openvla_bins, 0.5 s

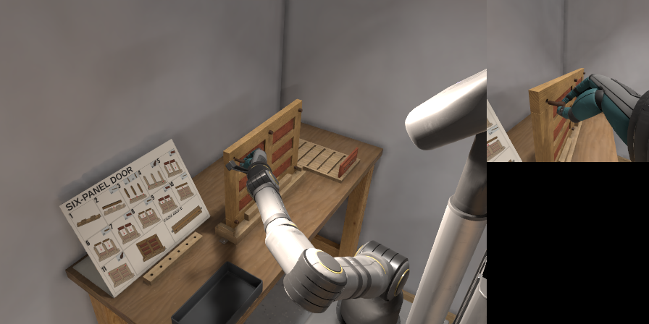R 4 1 1200, -49 15 86, 55 -71 43, 2, tips 13 29 104, 14 49 105, 5 38 53. Base. Camera 979, 0 -83 -56

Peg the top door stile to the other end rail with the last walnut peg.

123 125 133 127 135 131 2 128 128 128 128 128 128 128 128 128 128 128 128
